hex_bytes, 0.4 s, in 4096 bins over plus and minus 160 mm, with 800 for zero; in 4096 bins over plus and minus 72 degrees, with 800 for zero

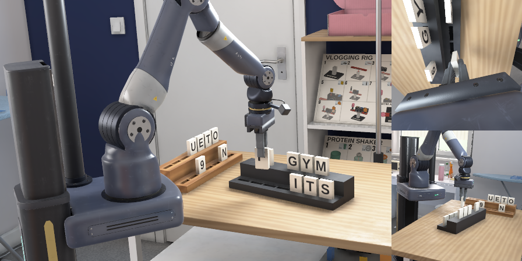R 156 541 1795, -1 100 1, -43 0 -90, 11. Base. Camera 1472, -2 25 97, 100 7 0

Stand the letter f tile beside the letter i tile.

AA07E69CE7FA7FD987FFF800800800
